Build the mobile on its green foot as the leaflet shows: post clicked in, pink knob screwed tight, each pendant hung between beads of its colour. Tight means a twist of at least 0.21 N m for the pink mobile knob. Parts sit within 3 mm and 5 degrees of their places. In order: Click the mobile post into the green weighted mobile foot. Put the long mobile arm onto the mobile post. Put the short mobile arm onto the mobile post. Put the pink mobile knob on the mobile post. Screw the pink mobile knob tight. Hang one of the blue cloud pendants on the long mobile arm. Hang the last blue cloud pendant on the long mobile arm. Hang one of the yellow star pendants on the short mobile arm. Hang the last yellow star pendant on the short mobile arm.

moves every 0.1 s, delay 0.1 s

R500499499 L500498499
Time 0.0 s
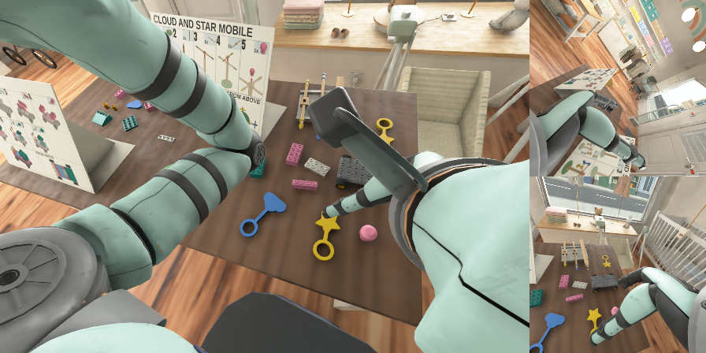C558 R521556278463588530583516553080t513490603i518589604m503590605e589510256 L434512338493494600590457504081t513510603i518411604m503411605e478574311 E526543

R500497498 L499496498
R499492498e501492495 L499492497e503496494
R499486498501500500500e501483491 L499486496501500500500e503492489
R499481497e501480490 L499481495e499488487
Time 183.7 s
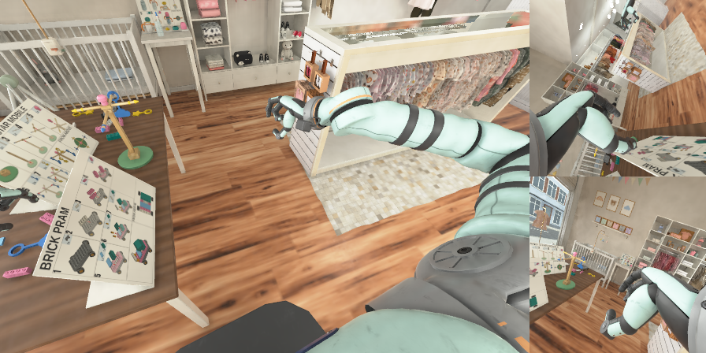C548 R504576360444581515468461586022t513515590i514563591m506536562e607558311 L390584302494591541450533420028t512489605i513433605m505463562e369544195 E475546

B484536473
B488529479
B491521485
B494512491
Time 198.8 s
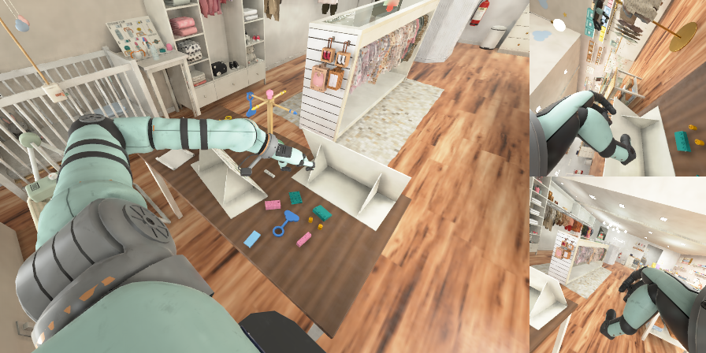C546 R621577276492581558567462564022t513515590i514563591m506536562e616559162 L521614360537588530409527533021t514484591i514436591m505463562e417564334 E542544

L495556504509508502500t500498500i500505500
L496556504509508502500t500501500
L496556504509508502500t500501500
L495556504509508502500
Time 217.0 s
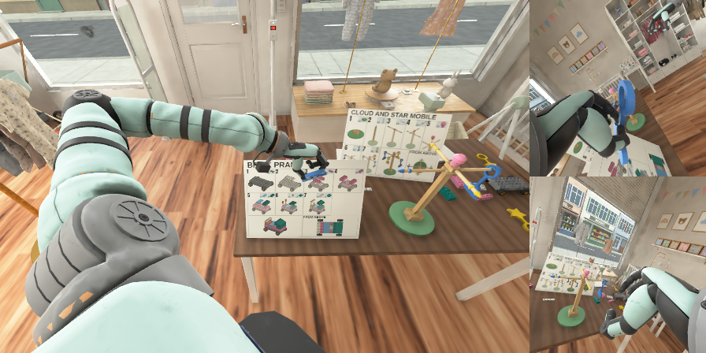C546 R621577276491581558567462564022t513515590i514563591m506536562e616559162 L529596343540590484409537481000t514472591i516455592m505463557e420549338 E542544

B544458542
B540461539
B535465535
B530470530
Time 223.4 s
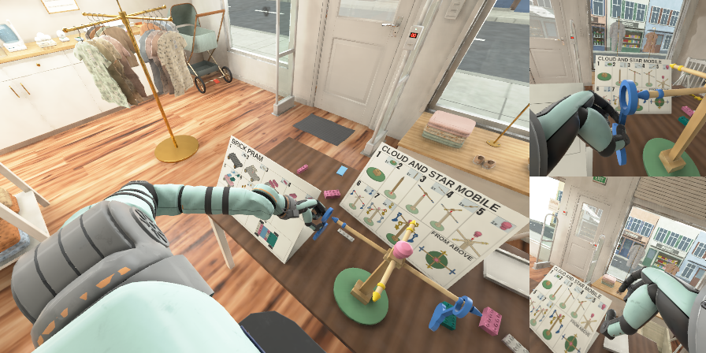C546 R621577276492581558567461564022t513515590i514563591m506536562e616559162 L538633330561566455439502420000t514471590i516455593m505463554e424595325 E542544

Li501503498
hold
hold
L502498498499500498500
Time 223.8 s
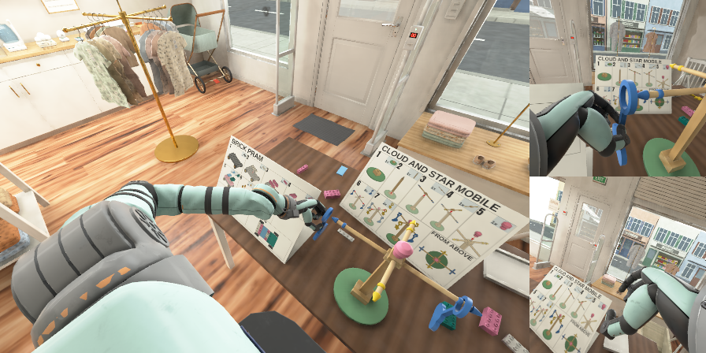C546 R621577276492581558567461564022t513515590i514563591m506536562e616559162 L538633330561566455439502420000t514471591i516455592m505463556e424595325 E542544

L504498497499500496500
L505498494499500496500
L508498492499500497500
L510499490500500498500
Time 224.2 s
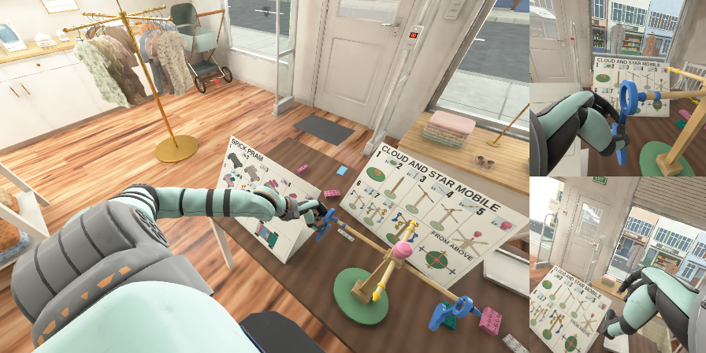C546 R621577276492581558567462564022t513515590i514563591m506536562e616559162 L540633329563562454440503420000t514471591i516455592m505463556e425597324 E542544

L509499490
L508499490
L507500492
L504503495
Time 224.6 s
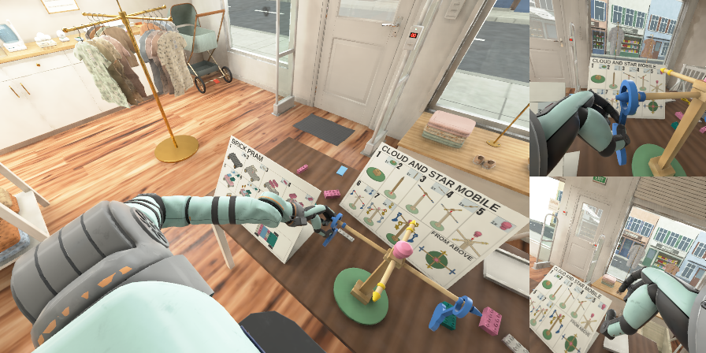C546 R621577276492581558567462564022t513515590i514563591m506536562e616559162 L545633324564561454440504420000t514471591i516455592m505463556e429603320 E542544

L501505498
L499504499
L499503499
hold
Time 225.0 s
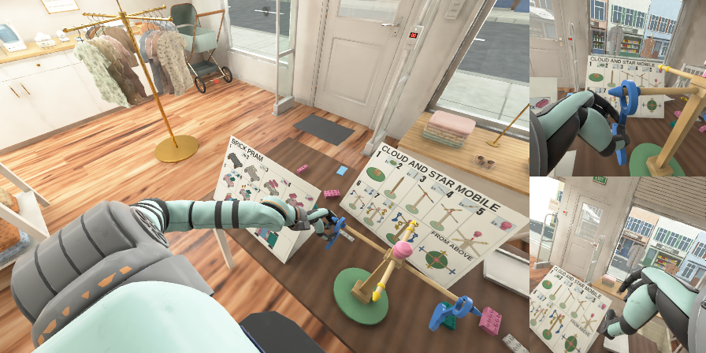C546 R621577276492581558567461564022t513515590i514563591m506536562e616559162 L545636324564561454440504420000t514471591i516455592m505463556e430605319 E542544

hold
hold
L499499500 E493501
E474501
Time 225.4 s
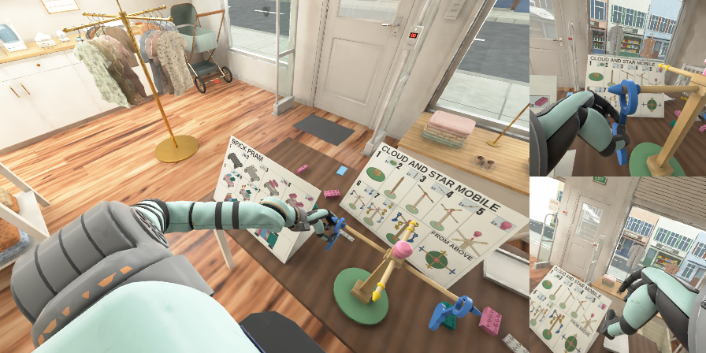C546 R621577277491581558566461564022t513515590i514563591m506536562e617559163 L545636324565561455440504420000t515471591i516455592m505463556e429605319 E542544

E444502
E412502
E383503
E363504
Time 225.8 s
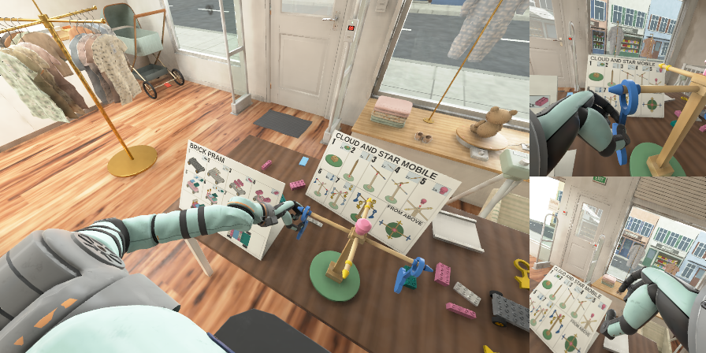C547 R605577306477581554548461579022t513515590i514563591m506536562e630559195 L519636333574561473463504407000t515471591i516455592m505463556e408604298 E527544

E351504
E350504
E360504
E379503
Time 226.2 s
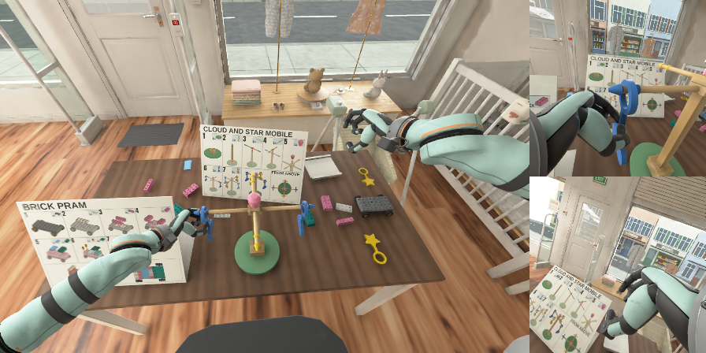C548 R527576357447581525484461591022t513515590i514563591m506536562e619558289 L446635320574561529533504406000t515471591i516455592m505463556e385604221 E485546

E407502
E441501
hold
hold
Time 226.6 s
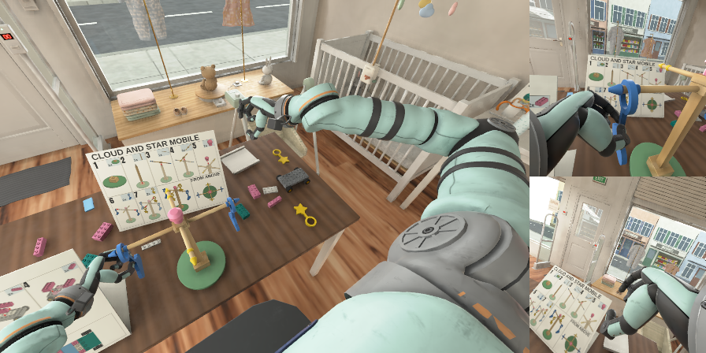C548 R485576359442581506455461581022t513515590i514563591m506536562e594558325 L419635298560561551562504421000t515471591i516455592m505463556e394604185 E467546

hold
hold
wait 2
R505507500503497499500t500501500i500499500 Lt500498499m500500501
R511517500507493497500t500503500 Lt500499499i500501499
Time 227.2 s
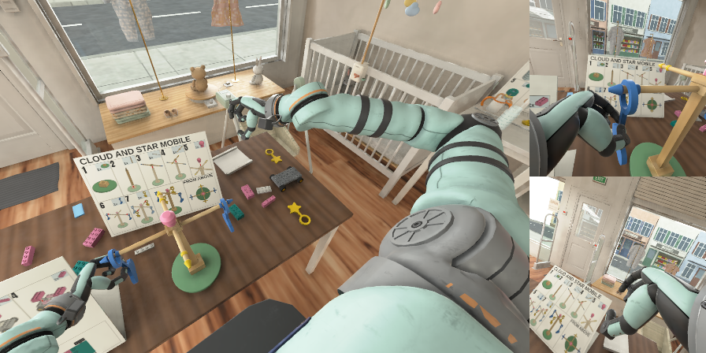C548 R483577359442581506453461579022t513515590i514563591m506536562e593558325 L418635297560561551563504422000t515471591i516455592m505463556e395604183 E466546

R519529501511488494500i500497500m500500499 Lt500501500i500499500m500500499
R525541503514484492500i500498500m500500501 L500498499m500500499
R528548503517482491500t500499500i500499500m500500501 L499498498t500502500i500498500
R530551503518481491500t500502499i500497499m500500499 L498497498t500502500i500498500
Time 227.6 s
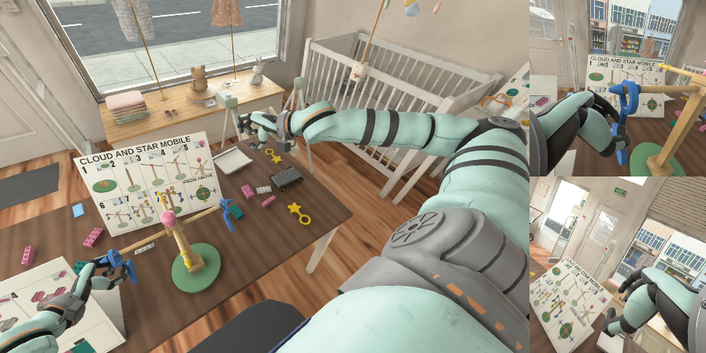C548 R491590360447585509438454564018t513518590i514561591m506536562e599557321 L418635297560561551563504422002t514473590i516454592m505463556e394604183 E466546

R531552503517481491500t500501500i500499500m499500500 L494494495t500504500i500496500
R531552503517481491500i500498500 L489490492500499499500t500509501i499489499m500500503
R531551503517481490500t501501501i500499501m500500501 L484484490499499500500t499512500i498485499m500500504
R531551502517482490500t500501500i500499500 L481478488499500501500t499508500m500500505
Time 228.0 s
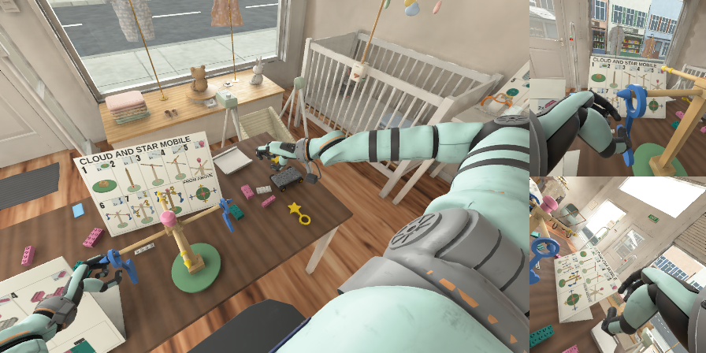C548 R506617362456588520416452524016t513519590i514559591m505536562e601554319 L414632294560561552563503423013t514479591i516446592m505463557e390598180 E466546

R531551502517482491500t501504499i501496499m500500498 L478470490499499505500
R531552502517482491500t500501500i500500501m500501500 L476463494500499511500i499498500
R531552502517482490500i500501500m500500501 L471461498501499517500m500500501
R531552503517481490500m500500501 L467463500501498522500
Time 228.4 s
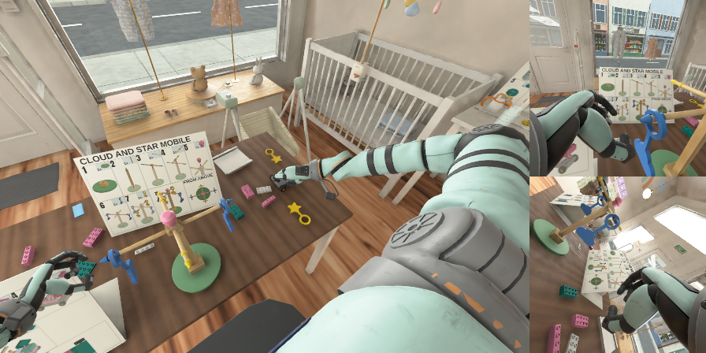C548 R520641364461586532408463487013t514521590i514558592m505537562e599564319 L404619291551569552563511423023t513485591i514437591m505463561e383586177 E466546

R531552503517481490500t500499500i500501500 L467472501501498524500
R530551503517482490500 L468482501501498523500
R525546502515485491500 L476490501501498518500
R520538501512488493500 L485496500501498512500
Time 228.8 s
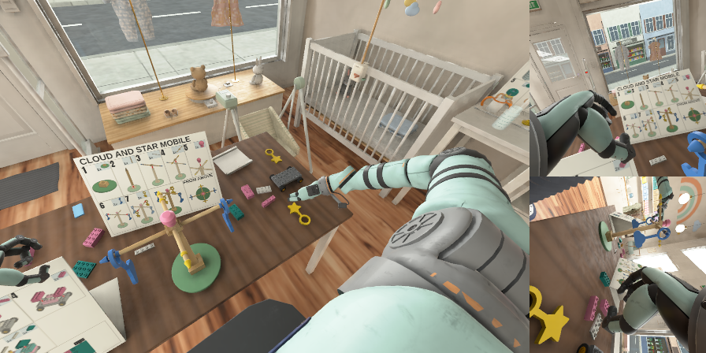C548 R534664366461582543413483454015t514520590i514559592m505537562e593578319 L388609292523581554558533425023t513485591i513437591m505463562e381581177 E466546

R512526500507493495500 L493498499
R505515500503497497500 L499499499500500502500
R502506499
R500500499
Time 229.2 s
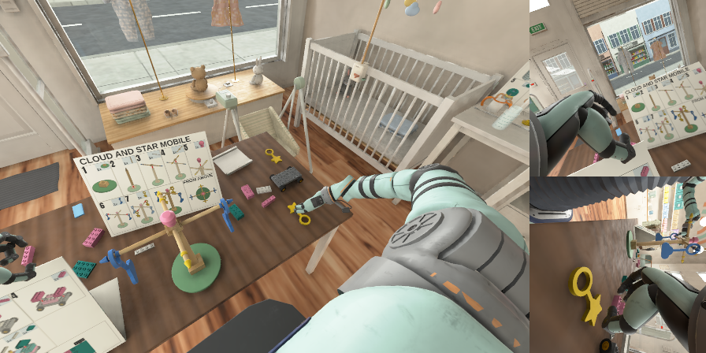C548 R538675367461580546418493444015t514520590i514559592m505537562e590584319 L385608292516582554556538426023t513485591i513437591m505463562e381582178 E466546

hold
hold
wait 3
R500498500
R500498501
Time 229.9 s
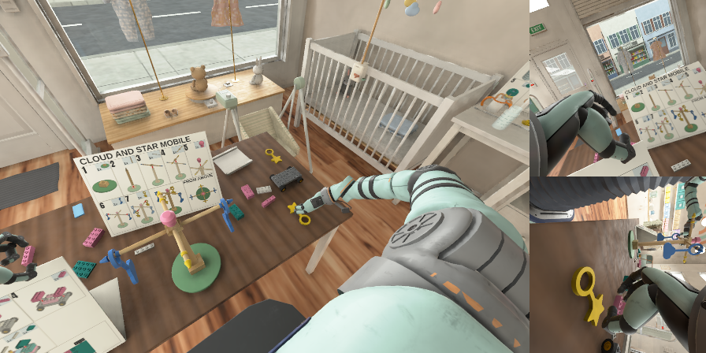C548 R538675367462580546417493444015t514520590i514559592m505537562e590584319 L386608292516582554556538426023t513485591i513437591m505463562e381582178 E466546

hold
hold
R500498499501500500500
R500499499
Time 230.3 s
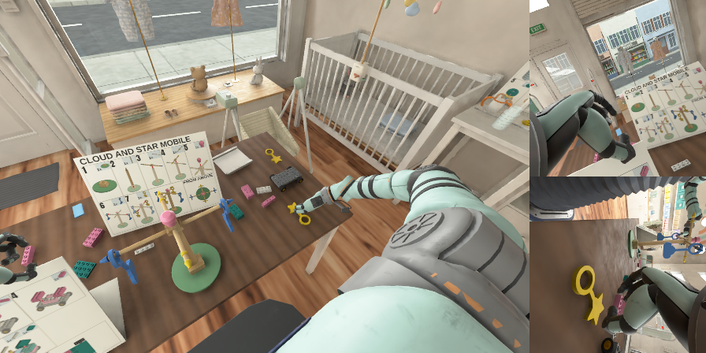C548 R538675367462580547417493444015t514520590i514559592m505537562e590584319 L386608292516582554556538426023t513485591i513437591m505463562e381582178 E466546

R500504498
R500510497
R499515496
R500517497
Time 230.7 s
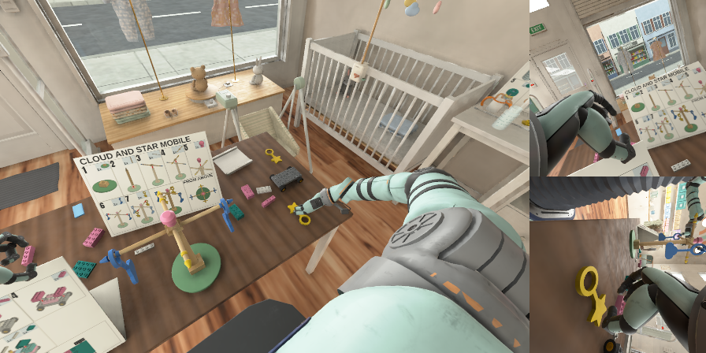C548 R538678367462580547417493444015t514520590i514559592m505537562e587588318 L386608292516582554556538426023t513485591i513437591m505463562e381582178 E466546

R500515498500501500500
R500512498
R500508499
R500504500
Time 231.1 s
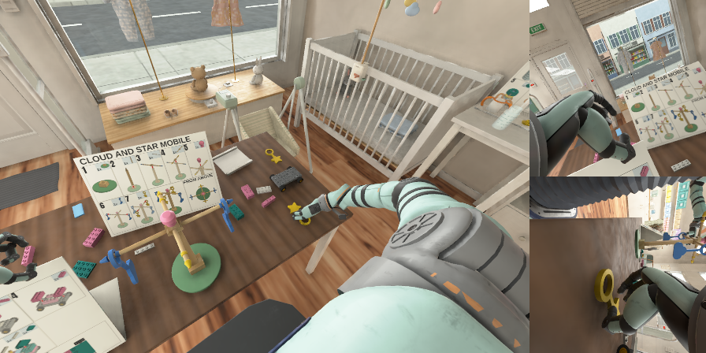C548 R538685366462580547417493445015t514520590i514559592m505537562e583594317 L386608292516582554556538426023t513485591i513437591m505463562e381582178 E466546

R501501500
R500500499
hold
Rt501499501
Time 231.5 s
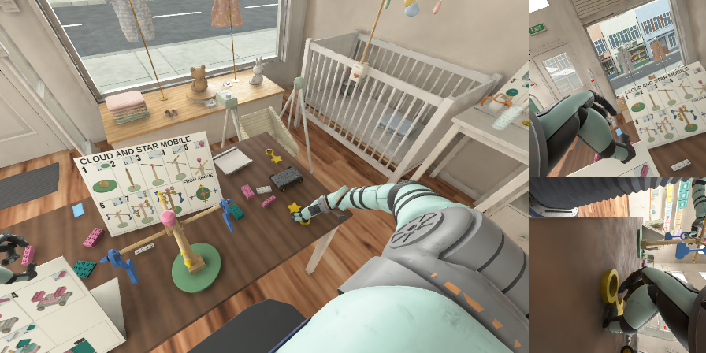C548 R538686366462580547417493445014t513521590i514559592m505537562e583594318 L386608292516582554556538426023t513485591i513437591m505463562e381582178 E466546

Rt501502501i500497500
Rt501504501i500495500
L500498499
Ri501495500
Rt502502500i501495500
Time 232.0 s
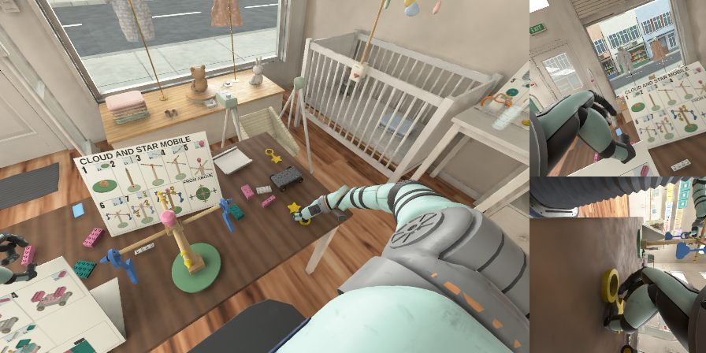C548 R538686366462580547417493445009t513524590i515554592m505536562e583594318 L385608292516582554556538426023t513485591i513437591m505463562e381582178 E466546

Rt502502500i501495500
Rt502502500i501495500
Rt501503500i500495500
Ri500495500
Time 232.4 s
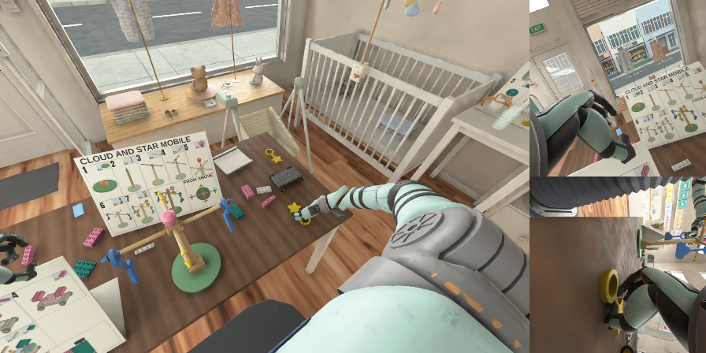C548 R538686366462580547417493445004t514526590i515549592m505536562e583594318 L385608292516582554556538426023t513485591i513437591m505463562e381582178 E466546

Rt500503500i500495500
Rt501503501i501495500
Rt501504500i501495499
Rt500500499i500498499
Rt501502498i501496497m500500498
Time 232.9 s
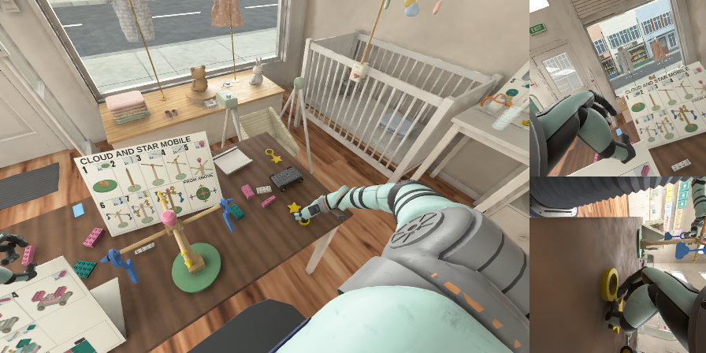C548 R538686366462580547417493445000t514529591i516546592m505536562e583594318 L385608292516582554556538426023t513485591i513437591m505463562e381582178 E466546

Rt501503498m500500497
Rt501504499i501495498
Rm500500497
hold
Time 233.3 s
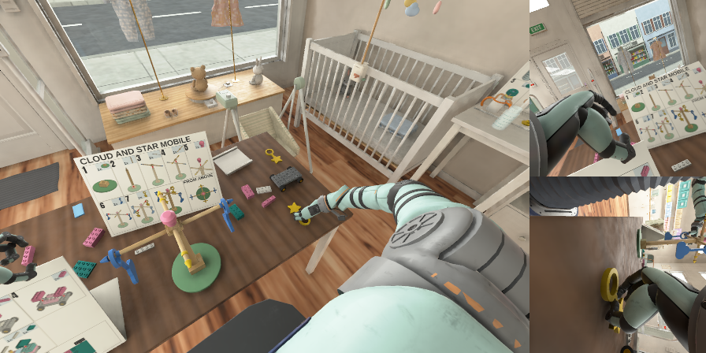C548 R538686366462580547417493445000t514529590i516546591m505537558e583594318 L385608292516582554556538426023t513485591i513437591m505463562e381582178 E466546

Rm500500497
hold
R501499499
R501497499t501504498m500500498
R501493499
R500489500i501497498m500500498
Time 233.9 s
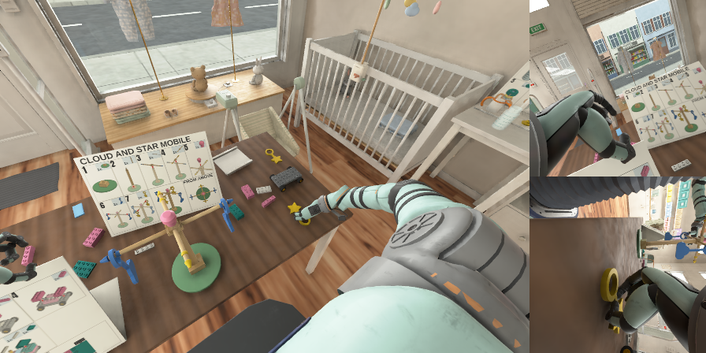C548 R538685366462580547417493445000t515529590i516545592m505537555e584593317 L385608292516582554556538426023t513485591i513437591m505463562e381582178 E466546

R500485499t500502499i500498499m500501499
R500480498m500501501
R498474499499501501500m500500502
R495468500498502503500
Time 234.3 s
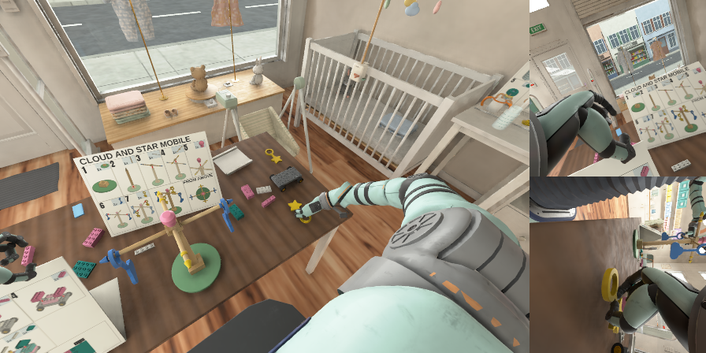C548 R538678366462580547417493445000t514529590i516546592m505537555e590585318 L385608292516582554556538426023t513485591i513437591m505463562e381582177 E466546

R488462500494506505500
R481456499490511507500
R474452499487514509500t501503499i501497499
R469448500485516511500
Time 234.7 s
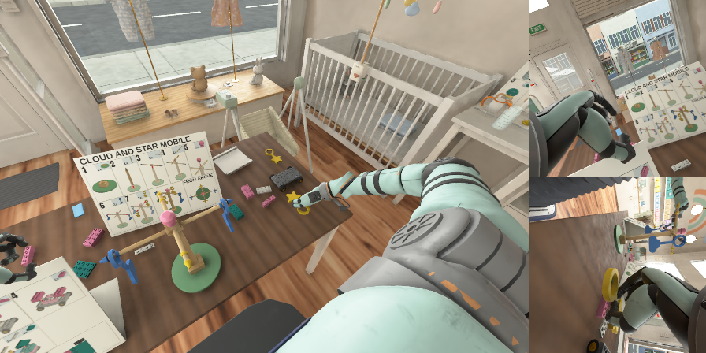C548 R531661366462582543411481458000t514529590i516546592m505537556e596573319 L385608292516582554556538426023t513485591i513437591m505463562e381582177 E466546

R467447499484517512500t501504498i501496498m500500499
R467447499484517512500m500501498
R467447499485517511500
R468448499485516511500t500505498i500495497m500501498
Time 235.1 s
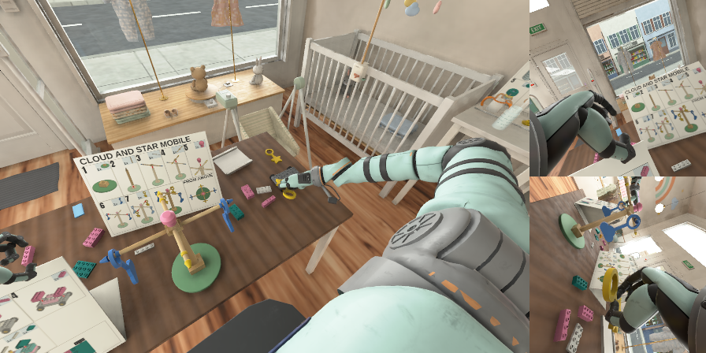C548 R518641366459584534409462486000t515529590i516545592m505537555e599566319 L385608292516582554556538426023t513485591i513437591m505463562e381582178 E466546

R468448499485516511500
R467448499485517511500
R468448499485517511500
R469449499485517511500
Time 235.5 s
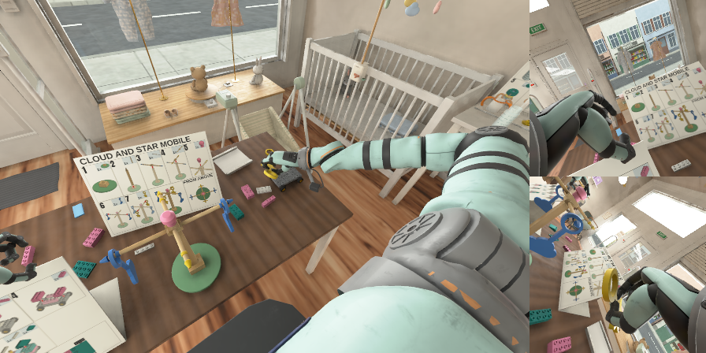C548 R502615366453585525419447524000t514529590i516545592m505538553e600561319 L385608292516582554556538426023t513485591i513437591m505463562e381582178 E466546

R470451499485517511500
R473455499486516510500
R480465499490512508500
R487477499494508506500
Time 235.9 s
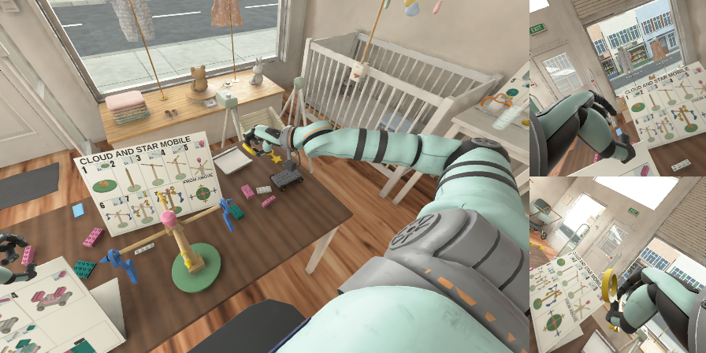C548 R490597365446582519435445552000t514529590i516545592m505538553e597568320 L385608292516582554556538426023t513485591i513437591m505463562e381582178 E466546

R493488499497504503500i501496499
Rt501503499i500498499m500499501
Rm500499502
Rm500499503
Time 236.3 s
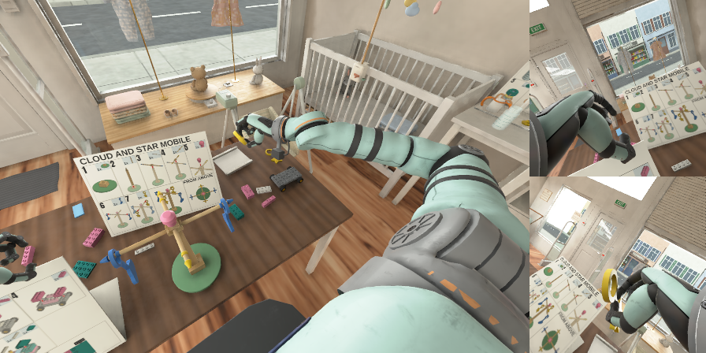C548 R486591365443580518442446560000t514529590i516545592m505537554e595572321 L386608292516582554556538426023t513485591i513437591m505463562e381582177 E466546

hold
hold
hold
R501499499
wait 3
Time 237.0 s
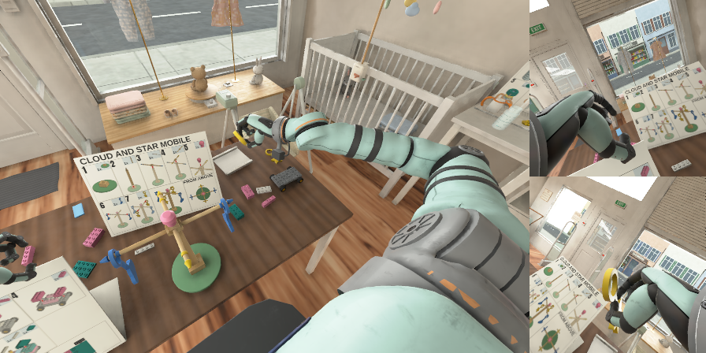C548 R486591365443580518441445560000t514529590i516546592m505537556e595572321 L385608292516582554556538426023t513485591i513437591m505463562e381582178 E466546

R500499499 B496505496
B490513489
B484521482
B478529475
